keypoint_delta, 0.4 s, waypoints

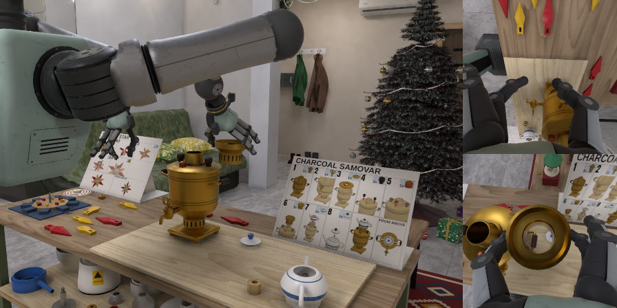R 2 196 1207, 26 77 59, 92 -1 -39, 94, tips 0 -58 145, 23 77 145, 0 53 147, -23 78 145. L -365 256 1331, 0 100 -1, 60 0 80, 40, tips 0 30 145, 23 -100 131, 0 -28 146, -23 -100 131. Base. Camera 536, 0 19 98, 100 -1 0

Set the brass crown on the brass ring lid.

R430454550471501482458500539t500516501i500500500m500475499r500500500 L499500500498500497504500504t500500501i500498498m500500500r500498498 B500500500
